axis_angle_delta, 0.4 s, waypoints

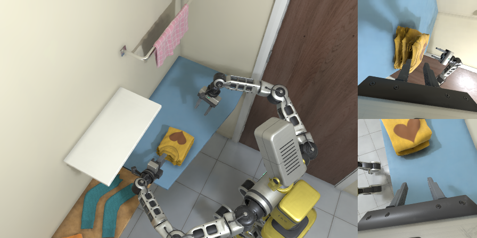R 571 -70 124, 9 44 -89, 98 14 16, 52. L 517 257 97, 24 -90 -36, 9 -35 93, 32. Base. Camera 14 638 1554, 36 -35 -86, -70 -72 0

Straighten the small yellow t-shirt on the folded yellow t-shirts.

right position: -0.3 8.1 -0.5; rotation: 0.59 0.71 -0.39 7.8; gripper: 6.3
left position: 0.0 -0.4 -0.5; rotation: -0.97 -0.25 -0.02 0.5; gripper: 3.6
